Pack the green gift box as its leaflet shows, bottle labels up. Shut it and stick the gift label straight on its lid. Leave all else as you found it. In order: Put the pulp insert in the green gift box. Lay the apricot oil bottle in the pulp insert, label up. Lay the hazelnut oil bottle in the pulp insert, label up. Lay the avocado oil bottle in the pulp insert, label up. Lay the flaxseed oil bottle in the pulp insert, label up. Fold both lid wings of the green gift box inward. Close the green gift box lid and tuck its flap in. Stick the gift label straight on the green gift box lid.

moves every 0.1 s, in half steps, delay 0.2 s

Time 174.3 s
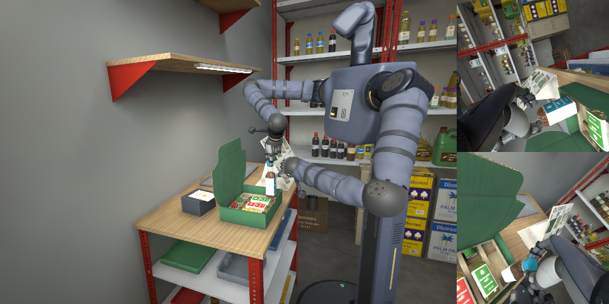C514 R542584516501600500499500600022t516528624i524565626m506565625r490543556l478542551e526502557 L549595506446542573420500440032t515477625i524429626m506430625r490460566l479461560e590570387

hold
hold
hold
R501500502 L503500501
hold
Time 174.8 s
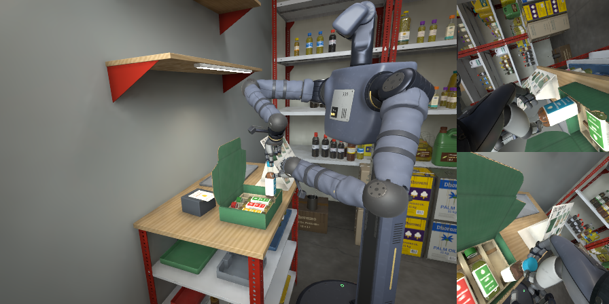C514 R542584516501600500499500600022t516528624i524565626m506565625r490543556l478542551e526502557 L549595506446542573420500440032t515477625i524429626m506430625r490460566l479461560e590570387

R501498502 L501500502
R501498502
Rt501519494
R500500500500498500500 Lt500502500i500498500m500498500
R501508497501492502500
R501516494499488503500
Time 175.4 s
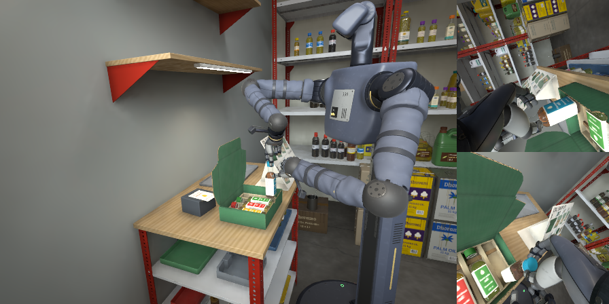C514 R542584517501600500499500600022t516528624i524565626m506565625r490543556l478542551e526502558 L550595506446542573420500440032t515477625i524429626m506430625r490460566l479461560e590570387

R501526494499490503500
R501534497
R500528500
R500518500
R500508500
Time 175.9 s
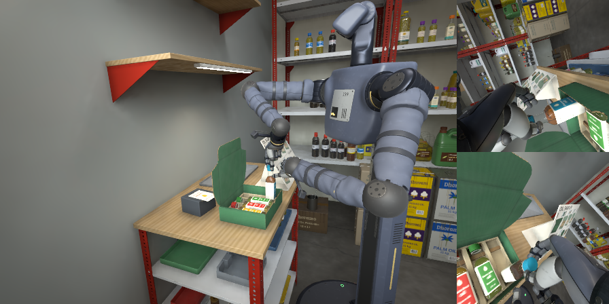C514 R542590516499600500492500600022t515528624i524565626m506565625r490543556l478542551e525505555 L550595506446542573420500440036t515479625i524427626m506428625r490460566l479461560e590570387

hold
hold
Rt500509497i500495498m500495498 L498502504
Rt500501500i500499500m500499500 L494506509
Rt500499500i500502500m500502500 L492506513
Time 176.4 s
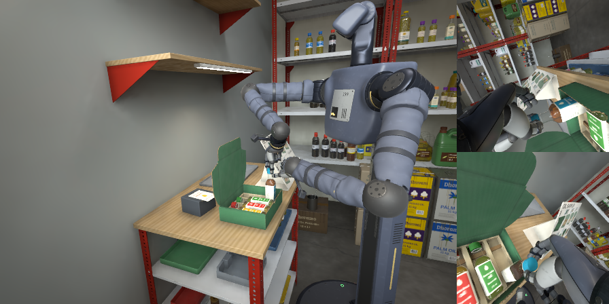C514 R542592516499600500492500600022t515528624i524565626m506565625r490543556l478542551e525507554 L550595506446542573420500440036t515479625i524427626m506428625r490460566l479461560e590570387

R501498502t500498500i499503500m500503500 L492506513
R500486500t500497500i499504500m500504500 L492508513
R500470500t500494500i500507500m500507500r500499502l500499501 L492508513
R500450500i500505500m500505500r500496504l500500503e504460507 L490508511
R502438499r500499505l500499503 L490508514
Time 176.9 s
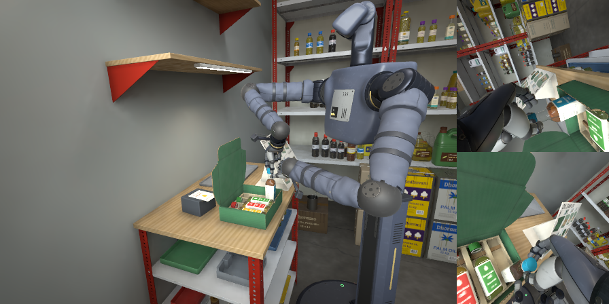C514 R542591516499600500492500600028t515525624i523568625m506568625r490543556l478542551e525506555 L547596509446542573420500440036t515479625i524427626m506428625r490460566l479461560e589571391

R502444499r500499503l501498506 L488508518
R500460500r500501505 L486510519
R498480501l500500503 L486510519
Rl500500502 L489510517
R500500500r500500502 L494506509
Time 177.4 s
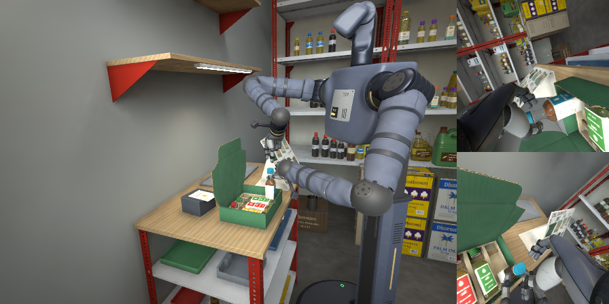C514 R542578515499600500492500600038t515520624i523573625m506573625r490541561l478539557e527497557 L544599513446542573420500440036t515479625i524427626m506428625r490460566l479461560e586573396

hold
Rr500499501l501500501
Rr500499501
R500498500500502500500t500496500i500504500m500504500 Lt500494500i499506500m500505500
R494486502497510502500t500488500i500512500m500513500 L499500503i499507500
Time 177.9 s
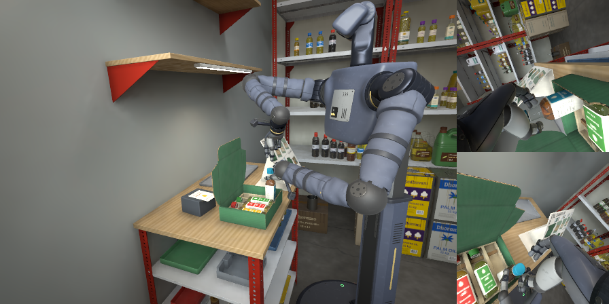C514 R542577516499600500492500600038t515520624i523573625m506573625r490541565l478539559e527496558 L543600515446542573420500440036t515479625i524427626m506428625r490460566l479461560e585573398

R486472504492524505500t500480500i500520500m500521500 L498500504t500494500i500507500m500505500
R477454505485542510500t500478500i500522500m500522500 Lt500495500i500507500m500506500
R471442502479558516500 Lt500495500i500507500m500505500
R468440495476566518500e526468555 Lt500500499i500502500m500506500
R468444487475568516500e525472546 Li500501499m500506500
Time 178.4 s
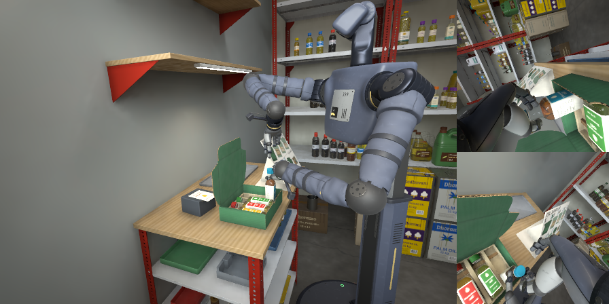C514 R539571516494600494510506599075t515502625i523593626m506593626r490540566l479539560e529494564 L542600516446542573420500440023t515472625i524435626m506434626r490460566l479461560e585574398

R470452479475568516500e520482537 Lm500506500
R471460474472566516500e517488530 Lt500492499i499507499m500501499
R472468468472566516500e514488522 Lt501484497i499510498m500503497r500500498l500500498
R474472464473568513500 Lt501477494i498513497m500507496r500500497
R476474459474568512500 Lm499509495l501500497
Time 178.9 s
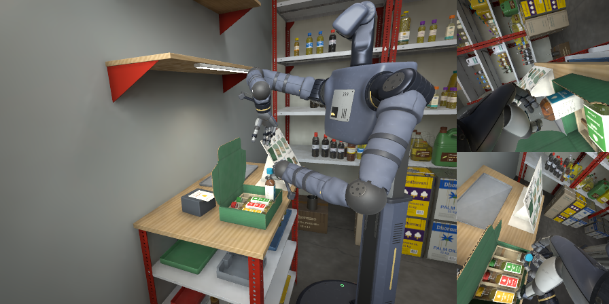C514 R529556511470594481563534570090t515494624i523600626m506599626r490540566l479539560e534487576 L542600516446542573420500440020t515474624i524437626m506440626r490460566l479461560e585573398

R474476457474570512500 L497500499499500498500t502479493i498513495r500500497
R475480454475570509500e503492501 L488498503496500491500r500500497l501500497
R474478453477570508500e501486494 L476494511491500482500m500509496
R472478454477570508500e501484490 L464494518485500474500i498513496r500500497l500500498
R471476455477570508500e501482487 L455494522483500466500r500500497l500500498
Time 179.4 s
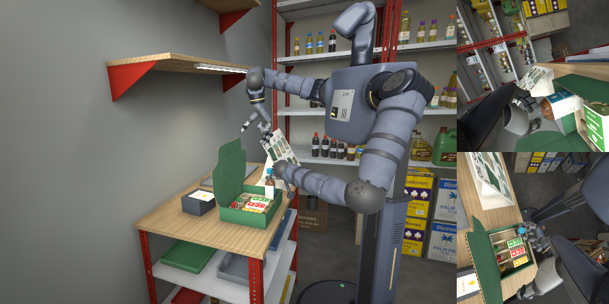C514 R522549500449585487585552508090t515494624i523600626m506599626r490540566l479539560e536486577 L541600516447545572420502440017t515471624i524438626m506439625r490460562l479461556e584573399

R472476456478570510500 L447500525479500456500
R473474458478570510500 L442506528475500450500r499499498l500499498
R471474459478568510500 L445516526472500446500
R470476462478564510500e504472476 L451526524473500444500e447456601
R469476463476562511500e505468475 L460538519478498448500r500499499l500499499e459458598
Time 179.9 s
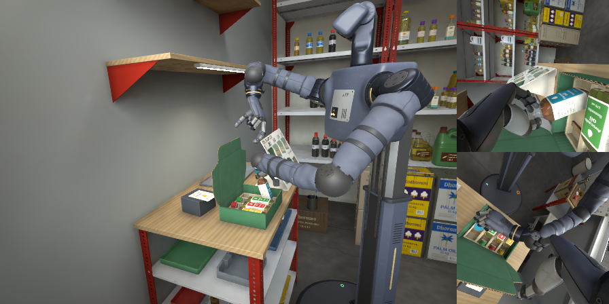C514 R514542488440580507564553444090t515494624i523600626m506599626r490540566l479539560e536480573 L529601522469572562424520439017t515471624i524438626m507439625r491460558l479460553e567565414

R469474463473564510500e505470475 L468546514482492454500e473462594
R469474463470564512500 L477550508491486468500e489480571
R468474466468564516500 L483548506500482481500r500499499l500499499e504500547
R467476467466564517500 L489546502505480492500e514518517
R464476466463562520500 L493542500506480498500e515522497
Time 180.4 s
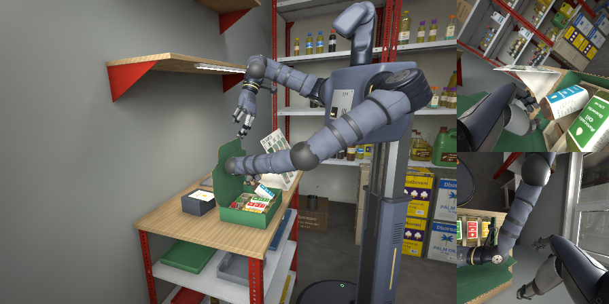C514 R505535479443579524513537408090t515494624i523600626m506599626r490540566l479539560e537473566 L520611526504588548441541431017t515471624i524438626m507439625r490459557l478459552e557555439

R463480469459558522500 L496536498506482501500e513520487
R463482472456556524500 L499528498504486502500t502482495i499511497m499509496r500499499e510518486
R462484475453552526500 L498522501504488502500e510516489
R463486476449548528500 L498520501502490503500t501486496i499509497m499507497
R463488479446544530500 L500514500501494502500i498508497
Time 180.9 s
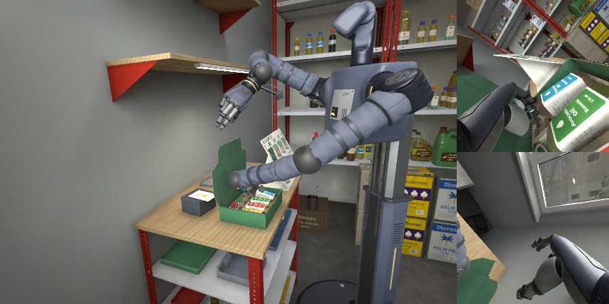C514 R495529470445579526455499411090t515494624i523600626m506599626r490540566l479539560e536469557 L519621527499585552454546424016t515470624i524439626m507439625r490458556l478458551e561560440

R463492479444540532500
R462494482442534535500
R461496485440528536500
R462498486440522539500 Lt502485496m500508497
R464498488442518540500e480564470 Lt502483495i499509497m500509496
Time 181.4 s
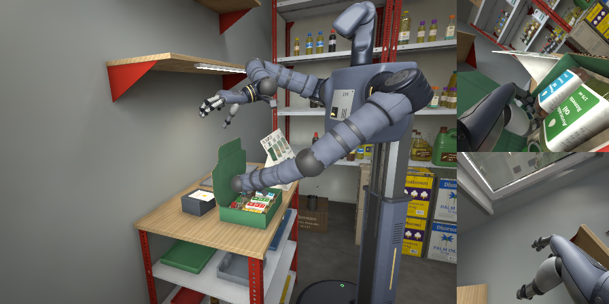C514 R485526463432572510434445449090t515494624i523600626m506599626r490540566l479539560e530480549 L518624527496585553458547422016t515470624i524439626m506439625r490457555l478458551e562562440

R471500492452512533500e487552473 Lt502481494i499510496m500510495
R481502496468508523500 Lt501485496i499509497m499509496
R489502498483504514500
Lt502483495i498510497m499510496
R500502500498500501500 Lt502481494
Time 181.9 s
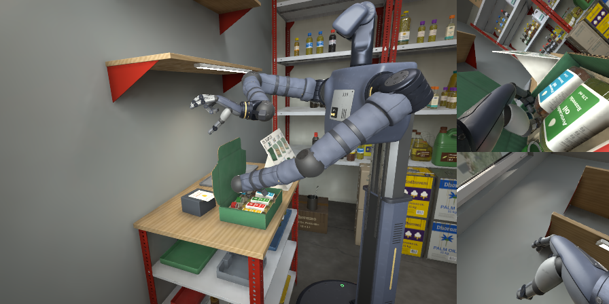C514 R475524460413549492451413492090t515494624i523600626m506599626r490540566l479539560e526495542 L518624527496585553458547422016t515470624i524439625m507439625r490457555l478458551e562562439

Lt502480494i498511497
R500500500 Lt502482495i498510497
L500500500t501492498i499504499m500505498
L500502500t500501500i500500499m500500499
L500502500t500502500i500498500m500498500
Lt500503500i500497500m500497500
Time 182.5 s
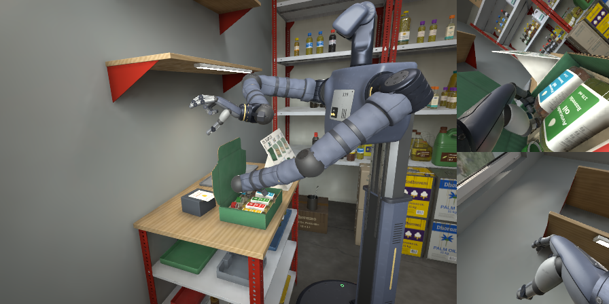C514 R475524460412547490453412495090t515494624i523600626m506599626r490540566l479539560e525497542 L518624527496585553458547422016t515470624i524439626m506438625r490457555l478458551e562562439

Lt500504500i500496500m500496500
Lt500507500i500493500m500494500r500501502l500501501
L500490493t500507500i500495500r500502506l501502505
L502478484t499508500r500501505l500502503
L501466476r500501507l501502505
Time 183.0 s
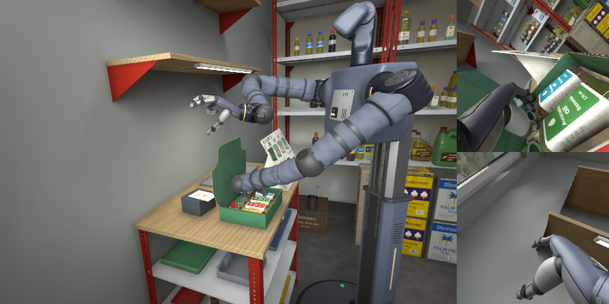C514 R475524460412547490453412495090t515494624i523600626m506599626r490540566l479539560e525497542 L518625527496585553458547422024t515472624i524434626m506433625r490458556l478458551e562562440

L500456471t500502501l500500503
L509456463502490496500t500497501r500501504l500500503
L522462453505474490500t500496500l500500502e520506392
L532464436511460483500r500500502e541510368
L541462421514450481500e562510357
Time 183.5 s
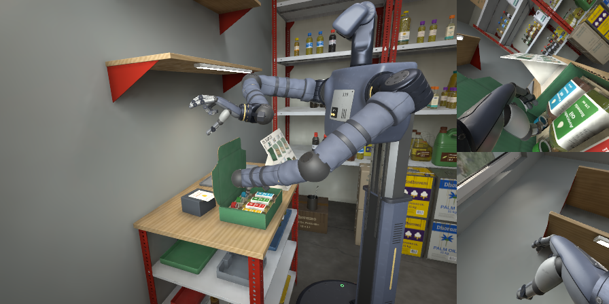C514 R475524460412547490453412495090t515494624i523600626m506599626r490540566l479539560e525497542 L519615520495585553460547421033t515479625i524431626m506430626r490460564l478460557e562561425

L549462413517444482500l501500501e580506359
L553462413518438484500
L553464413522436486500
L553464413526436488500
L550468415526440488500
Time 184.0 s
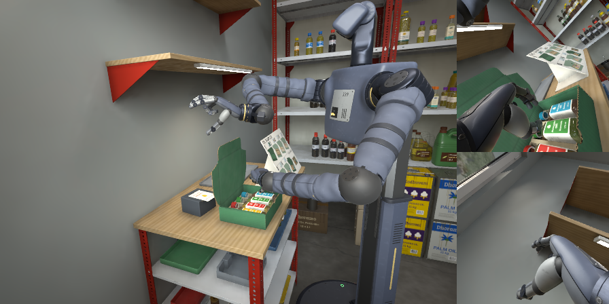C514 R475524459412547490453412495090t515494624i523600626m506599626r490540566l479539560e525497542 L530605500481579558508560420030t515476624i524431626m506430626r490460566l479461559e579562388

L543472420524450489500
L538476423521458491500
L532478429520468490500
L527482435520482490500
L525486436517492489500e627518534
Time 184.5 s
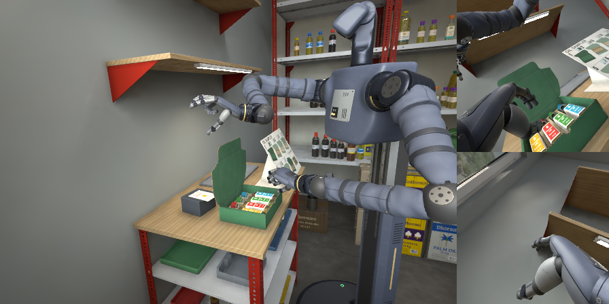C514 R475524460412547490453412495090t515494624i523600626m506599626r490540566l479539560e525497542 L542596477459569559549572451030t515476624i524431626m506430626r490460566l479461559e619567373

L522490438516500487500e599508531
L518494448516508487500e561500520
L511496462513512491500e530498509
L504498481e509500503
Le503502501
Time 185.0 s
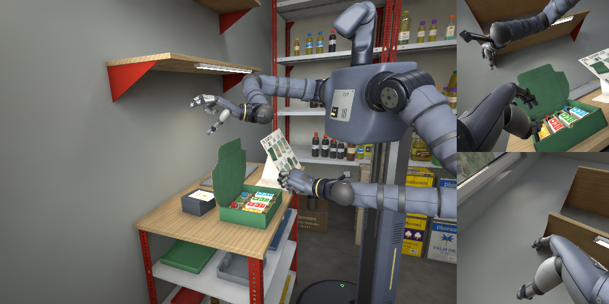C514 R475524460412547490453412495090t515494624i523600626m506599626r490540566l479539560e525497542 L549591461463564568560572465030t515476624i524431626m506430626r490460566l479461559e647569378

hold
L500500500
Li500499500
Lt500507501i499492501m500496500r500501502l500501501
Lt500519502i499480502m500485502r499502517l501504509
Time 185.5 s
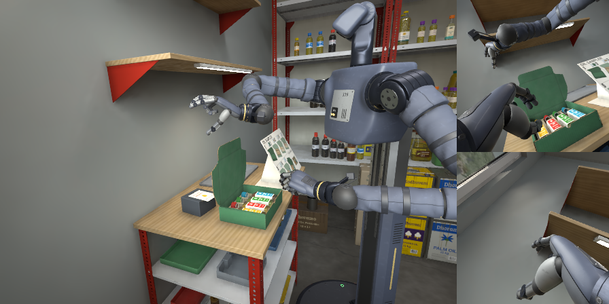C514 R475524460412547490453412495090t515494624i523600626m506599626r490540566l479539560e525497542 L550590459466562570560572466030t515476624i524431626m506430626r490460566l479461559e649569379

Lt500529501i498470500m499476502r497482546l499496533
Lt500529498i498472497m498473501r494447552l496466547
Lt500520497i498483496m498480499r498440537l491437534
Lm499486498r500454511l493443512
Lm499493498r502477499l497467496
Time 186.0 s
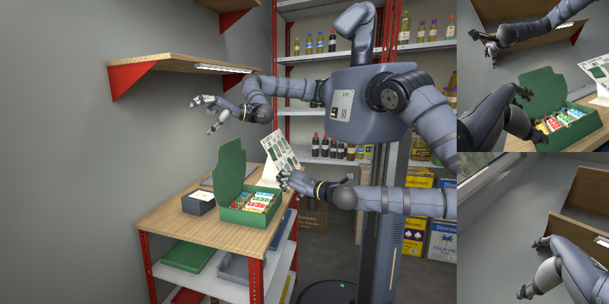C514 R475524460412547490453412495090t515494624i523600626m506599626r490540566l479539560e525497542 L550590459466562570560572465090t515506625i522398626m505403628r486430619l475447603e649569379

Lr501488498l500487495
hold
Rt500499500i500501500m500501500r500499503 Ll501496498
Rt500497500i499504500m499503500r500497518l501497510
Rt500495499i498505499m498505500r497518546l500504533
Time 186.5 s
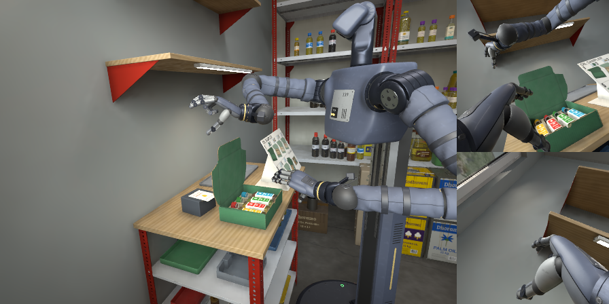C514 R475524460412547491453412495090t515494624i523600626m506599626r490540566l479539560e525497542 L550590459466562570560572465096t515512623i521396625m504394625r488393622l472396603e649569379

Rt500495499i498505499m498506500r496556552l496533547
Rr497562537l492563533
Rr500546511l494555513
Rr501521499l497532496
Rr501510498l500511496
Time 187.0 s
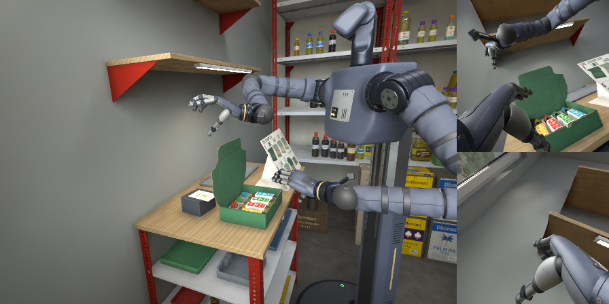C514 R475524460412547490453412495096t515488623i521605625m504606626r487592624l474582609e525497542 L550590459466562570560572465096t515512623i521396625m504394625r488393622l472396602e649569379

Rl499507496
Rr500503499l499506497
hold
hold
hold
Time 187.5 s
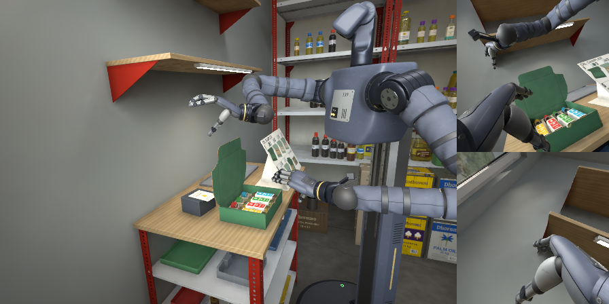C514 R475524460412547491453412495096t515488623i521605625m504606626r488607622l472602603e525497542 L550590459466562570560572465096t515512623i521396625m504394625r488393622l472396602e649569379

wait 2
B500500497
B500500491
B500500482
B499500474
R499500506 L499500503 B499500466
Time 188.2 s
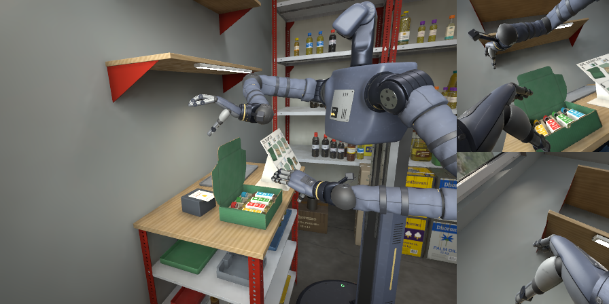C514 R474524462412547492453412496096t515488623i521605625m504606626r488607621l472604602e526497543 L550590460467562571559572465096t515512623i521396625m504394625r488393622l472396602e647569378

B499500458
B499500451
L500500503 B499500445
B499500439
L500500500500502500500 B499500434
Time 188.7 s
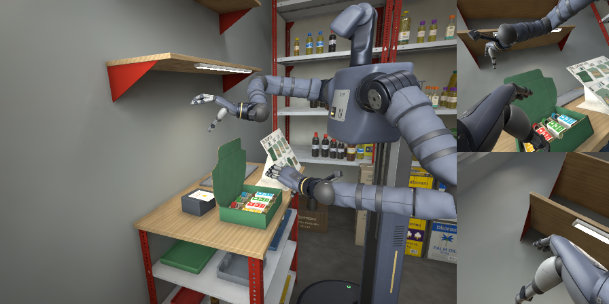C514 R473524488412547506453412503096t515488623i521605625m504606626r488607621l472604602e535497558 L546591473478562575553572456096t515512623i521396625m504394625r488393622l472396602e632569378

R500500503 B498500429
B498500425
L502498501 B498500422
B499500420
R502500501 L502500501 B499500418
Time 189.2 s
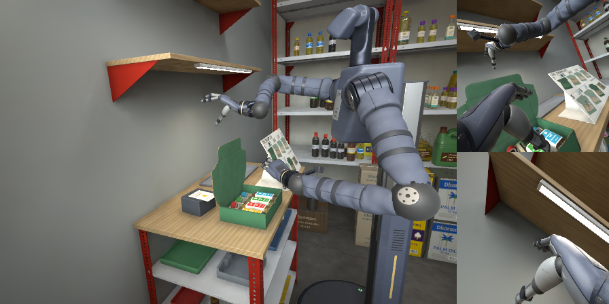C514 R478524530416547529456412515096t515488623i521605625m504606626r488607621l472604602e556497581 L546591497499562578539572443096t515512623i521396625m504394625r488393622l472396602e604569382

B498500417
B498500418
B498500419
B499500421
B499500424
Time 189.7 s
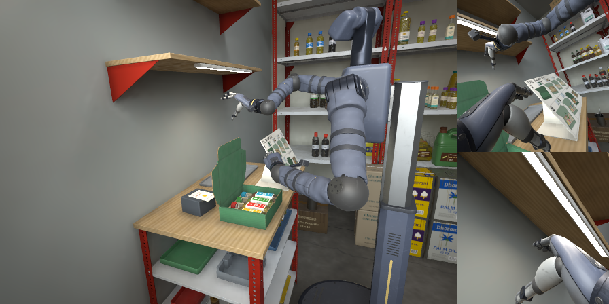C514 R499524577429547553462412528096t515488623i521605625m504606626r488607621l472604602e589497601 L553591524524562575520572434096t515512623i521396625m504394625r488393622l472396602e573569396

B498500428
B498500432
B499500438
R500498498 B499500443
R498500498 B499500450
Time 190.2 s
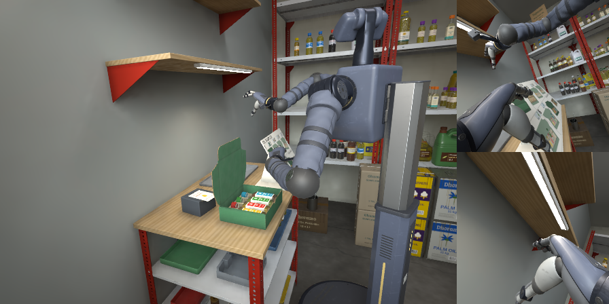C514 R529524610446547570472412538096t515488623i521605625m504606626r488607621l472604602e623497609 L566591545543562565501572431096t515512623i521396625m504394625r488393622l472396602e550569417

B499500457
B499500464
B500500471
R500498498 L500500498 B500500480
R498500498 L498500498 B500500489
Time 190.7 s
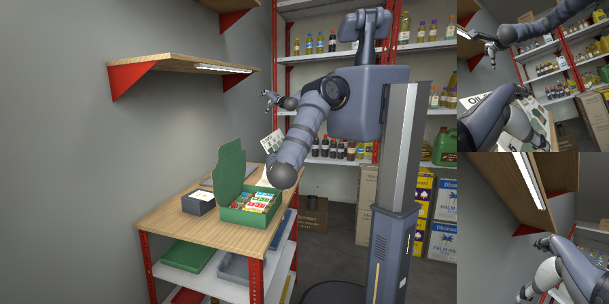C514 R551524626459547578478412542096t515488623i521605625m504606626r488607621l472604602e645497609 L577591555554562557489572432096t515512623i521396625m504394625r488393622l472396602e539569434

R495500497 L498500498500498500500 B498500498
B491500508
B479500521
B467499535
R505492487 L504496489 B456498547
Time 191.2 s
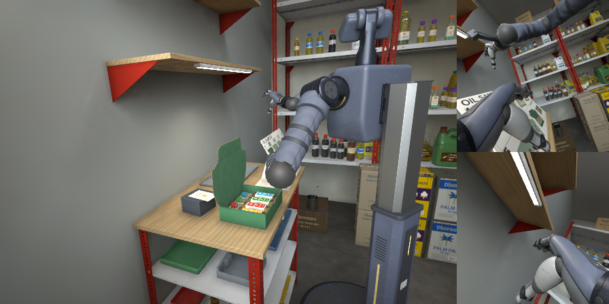C514 R553525626460547579479412542096t515488623i521605625m504606626r488607621l472604602e649497607 L579591555554562557489572431096t515512623i521396625m504394625r488393622l472396602e538569435

L502496489 B447497555
R501496492 B441497560
B438497562
B437496563
B440497561
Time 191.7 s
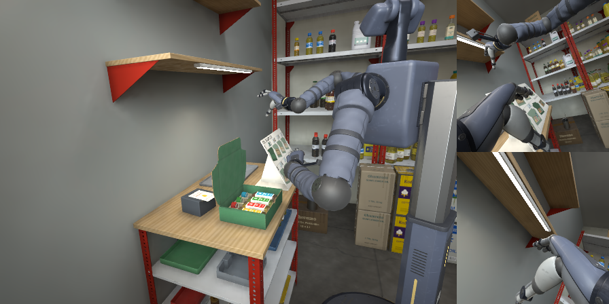C514 R544524583446547570471412537096t515488623i521605625m504606626r488607621l472604602e641497587 L583591519542562566502572431096t515512623i521396625m504394625r488393622l472396602e563569398

B446497553
B454498545
B464499536
R496504510 B476499523
B489500512
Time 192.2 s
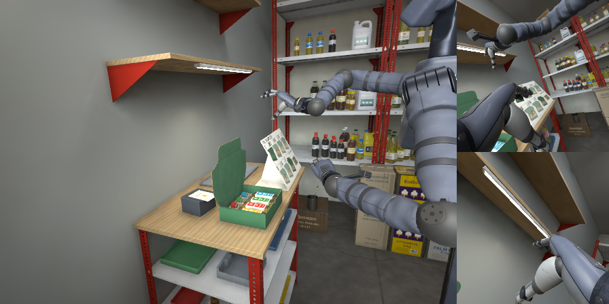C514 R544524537433547557465412530096t515488623i521605625m504606626r488607621l472604602e638497560 L595590482527562574516573433096t515512623i521396625m504394625r488393622l472396602e602569359

R496504509 L496502507 B504500510
B522500521
L493504505 B537501538
R485508502 B547502551
L490504499 B550502554
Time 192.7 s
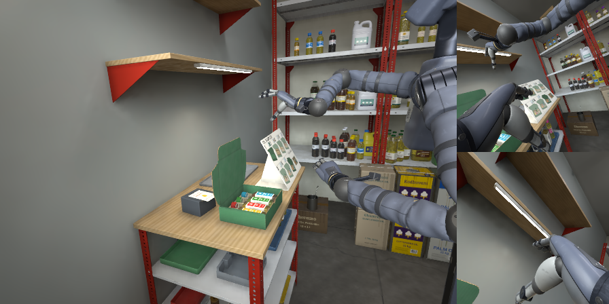C514 R538523529428546552463411528096t515488623i521605625m504606626r488607621l472604602e632497556 L592590478522562575521572434096t515512623i521396625m504394625r488393622l472396602e610569353

B546502549
B535501538
B520500520
R515492500
L511496501
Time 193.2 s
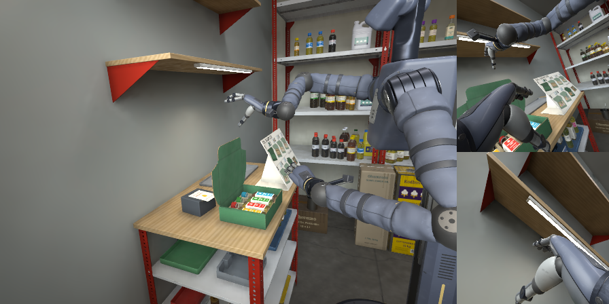C514 R502525515421548539457412521096t515488623i521605625m504606626r488607621l472604602e592497557 L565591474509562578532572439096t515512623i521396625m504394625r488393622l472396602e607569354

hold
hold
R493504501
hold
hold
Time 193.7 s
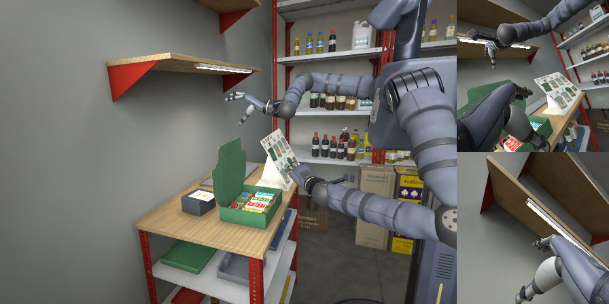C514 R503524515421547539458412521096t515488623i521605625m504606626r488607621l472604602e590497558 L566591474509562578532572439096t515512623i521396625m504394625r488393622l472396602e607569354

hold
hold
hold
hold
Re500516504
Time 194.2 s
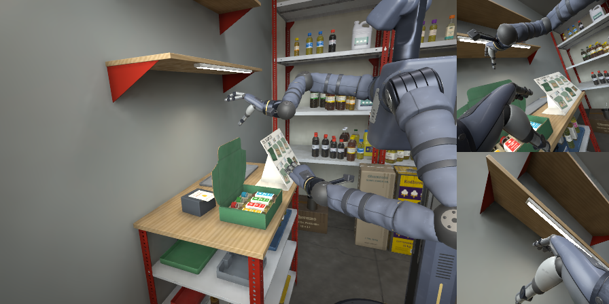C514 R503524515421547539458412521096t515488623i521605625m504606626r488607621l472604602e590497558 L566590474509562578532572439096t515512623i521396625m504394625r488393622l472396602e606569354

Re502550514
Re506572520
Re510582518 Le498500499
Re508582510
Re511584505
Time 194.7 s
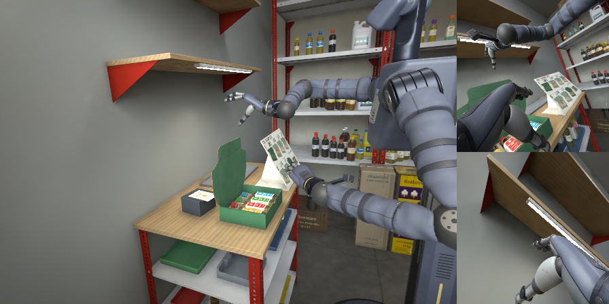C514 R503524515421547539458412521096t515488623i521605625m504606626r488607621l472604602e590506561 L566591474509562578532572439096t515512623i521396625m504394625r488393622l472396602e606569354

Re513588500
Re513586491
R501500498e514584484
Re514582478
Re517580473
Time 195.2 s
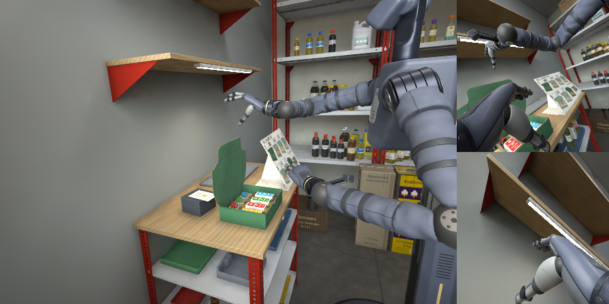C514 R503524515421547539457412521096t515488623i521605625m504606626r488607621l472604602e593529561 L566591474509562578532572439096t515512623i521396625m504394625r488393622l472396602e606569354

R500500500e515568472
Re508538482
hold
hold
hold
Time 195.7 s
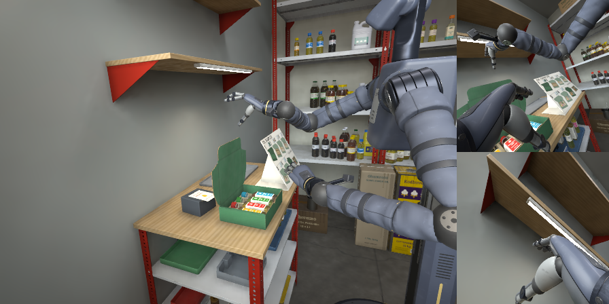C514 R503524515421547539458412521096t515488623i521605625m504606626r488607621l472604602e597547555 L566591474509562578532572439096t515512623i521396625m504394625r488393622l472396602e606569354

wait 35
E508500
E531500
E564500
E596500
E618500
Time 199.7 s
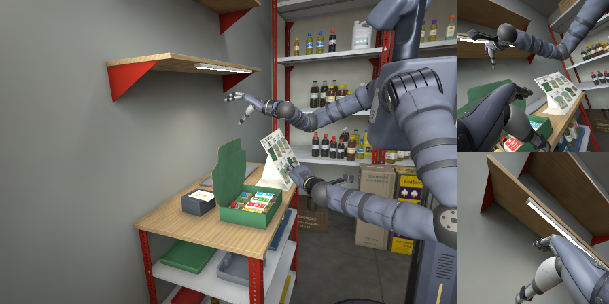C514 R503524515421547539458412521096t515488623i521605625m504606626r488607621l472604602e597547555 L566591474509562578532572439096t515512623i521396625m504394625r488393622l472396602e606569354

E623500
E612500
E585500
hold
hold
